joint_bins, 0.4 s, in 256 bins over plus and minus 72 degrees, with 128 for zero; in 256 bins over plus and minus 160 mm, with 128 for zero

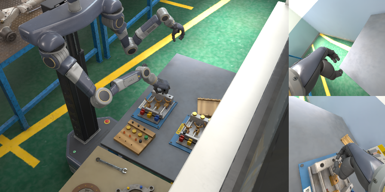R joints -15 52 -79 67 25 -52 42, 421 233 82, 3 3 -100, 67 74 5, 0, tips 17 34 106, 19 56 108, 6 44 66, -10 41 60, -21 40 54. L joints 89 30 -32 106 8 -95 15, 284 602 220, 0 0 -100, -38 -92 0, 32, tips 15 -23 124, 23 -70 125, 6 -70 125, -10 -40 66, -22 -39 59. Torso joints 619. Base. Camera 1122 -849 1358, -43 55 -71, 80 60 -2

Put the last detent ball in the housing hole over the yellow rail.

125 128 129 124 129 130 128 0 128 128 128 128 128 128 128 128 128 128 128 128 128 128 128 128 128 128 128 128 128 128 86 128 128 128 128 128 128 128 128 128 128 128 128 128 128 128 128 128 128 128
